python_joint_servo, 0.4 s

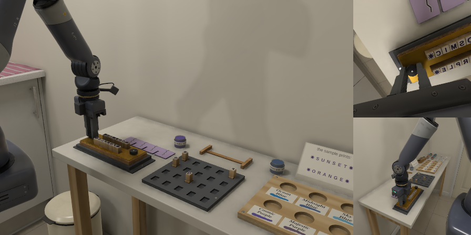R joints -18 43 104 -1 33 17, 428 115 44, 0 -1 -100, 1 -100 1, 22. Torso joints 547. Camera -95 -801 493, 66 66 -36, 71 -70 1
arm.servo_j([-0.306, 0.756, 1.815, -0.011, 0.569, 0.304])
arm.gripper.move(0.022)
torso.move(0.547)

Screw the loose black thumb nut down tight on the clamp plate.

arm.servo_j([-0.307, 0.757, 1.813, -0.010, 0.575, 0.777])
arm.gripper.move(0.013)
